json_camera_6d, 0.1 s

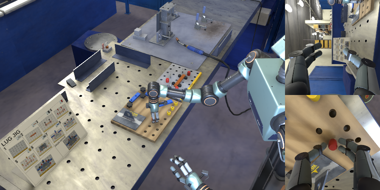R 69 142 1698, 3 74 67, 23 65 -73, 30, tips 0 -24 145, 12 23 146, -12 23 146. L 137 301 1192, -63 -52 57, -2 75 66, 55, tips 0 37 145, 12 -35 146, -12 -35 146. Base. Camera 1283, -3 -74 -67
{"right": {"position": [0.069, 0.142, 1.698], "rotation": [0.973, -0.178, 0.149, 0.230, 0.649, -0.725], "gripper": 0.030, "thumb": [0.000, -0.024, 0.145], "index": [0.012, 0.023, 0.146], "middle": [-0.012, 0.023, 0.146]}, "left": {"position": [0.137, 0.301, 1.192], "rotation": [0.773, -0.407, 0.487, -0.018, 0.753, 0.658], "gripper": 0.055, "thumb": [0.000, 0.037, 0.145], "index": [0.012, -0.035, 0.146], "middle": [-0.012, -0.035, 0.146]}, "base": [0.000, 0.000, 0.000]}

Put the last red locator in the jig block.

{"right": {"position": [0.069, 0.142, 1.698], "rotation": [0.973, -0.177, 0.150, 0.230, 0.649, -0.725], "gripper": 0.029, "thumb": [0.000, -0.024, 0.145], "index": [0.012, 0.022, 0.146], "middle": [-0.012, 0.022, 0.146]}, "left": {"position": [0.137, 0.301, 1.192], "rotation": [0.773, -0.406, 0.487, -0.018, 0.754, 0.657], "gripper": 0.056, "thumb": [0.000, 0.037, 0.145], "index": [0.012, -0.036, 0.146], "middle": [-0.012, -0.036, 0.146]}, "base": [0.000, 0.000, 0.000]}
